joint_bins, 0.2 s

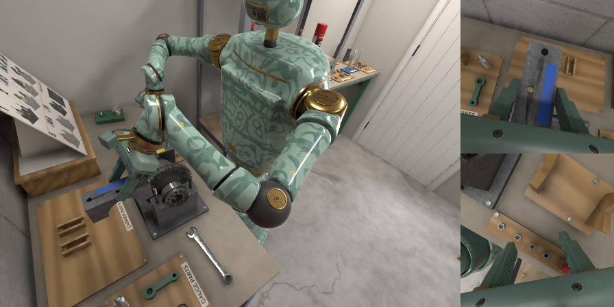R joints 69 70 -72 136 102 -97 -131, 364 -253 943, 13 12 -98, 71 -71 0, 60. L joints 82 26 -66 104 86 -119 -74, 582 103 1067, 59 1 -81, 2 -100 0, 50. Torso joints 330. Base. Camera 588 489 1501, -48 -55 -68, -81 57 11

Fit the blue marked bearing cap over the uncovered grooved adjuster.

128 128 128 128 128 128 128 140 138 124 111 159 152 103 181 92 128 128 128 128
